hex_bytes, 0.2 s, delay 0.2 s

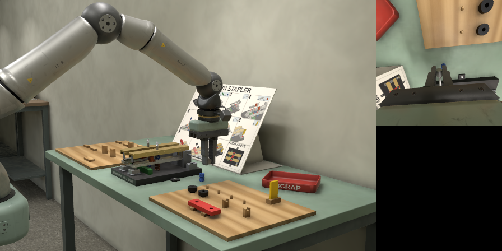R 60 309 1283, 0 100 0, -83 0 -56, 14. Base. Camera 373, 0 16 99, 100 0 0

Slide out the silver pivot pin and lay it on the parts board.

95B8777B5800800800FFF800800800
